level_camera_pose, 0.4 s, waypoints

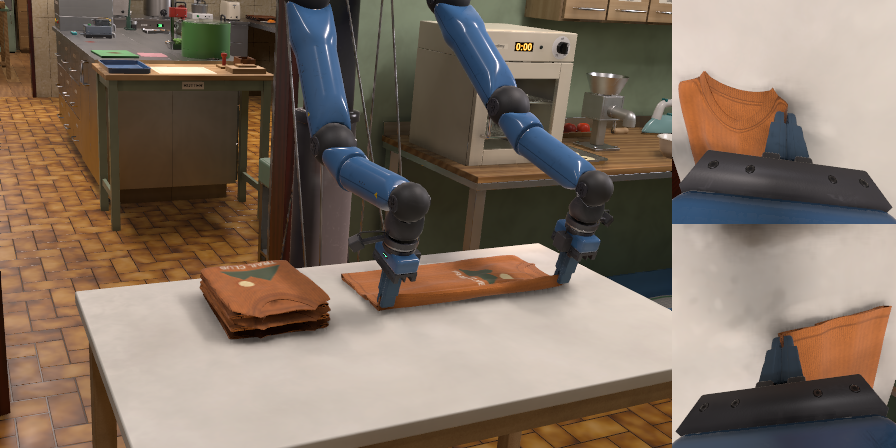R 138 615 1463, -10 97 22, -41 -24 88, 4. L 541 614 1648, -10 97 22, 40 24 -88, 4. Base. Camera 642, 2 30 95, 100 -6 0
R534654616490597522459476588004 L635654662490597522540524412004 B500500500

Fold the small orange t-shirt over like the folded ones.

R534654616490597522459476588019 L635654662490597523540525412019
